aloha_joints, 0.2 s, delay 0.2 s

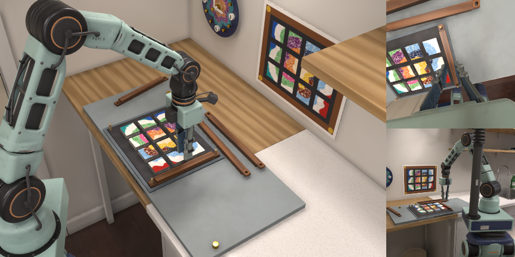R joints -42 26 -12 105 7 49 2, 431 253 110, 0 0 -100, 42 -91 0, 23. Torso joints 419. Base. Camera 324 -677 1000, 11 75 -65, 99 -14 0
[-0.738, 0.457, -0.216, 1.836, 0.124, 0.860, 0.034, 0.17, 0.419, 0.000, 0.000, 0.000]

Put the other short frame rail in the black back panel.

[-0.737, 0.457, -0.215, 1.836, 0.124, 0.860, 0.033, 0.17, 0.419, 0.008, 0.034, 0.000]
